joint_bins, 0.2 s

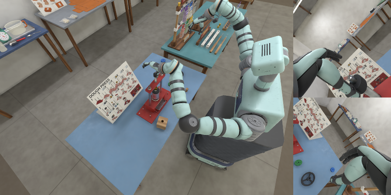R joints 111 90 -54 101 132 -114 75, 498 -309 462, 0 0 -100, 100 5 0, 46, tips 12 10 105, 18 68 105, 3 69 105. L joints 104 51 -61 88 75 -79 77, 675 70 384, 39 -8 -92, -89 19 -40, 81, tips 12 15 102, 18 -89 104, 3 -89 105. Torso joints 176. Base. Camera 425 638 1019, 25 -49 -83, -92 -39 -5

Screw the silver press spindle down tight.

127 128 128 128 128 128 127 146 128 128 128 128 128 128 128 128 128 128 121 128 113 126 135 118 255 128 128 128 128 128 128 128 128 128 128 128 128 128
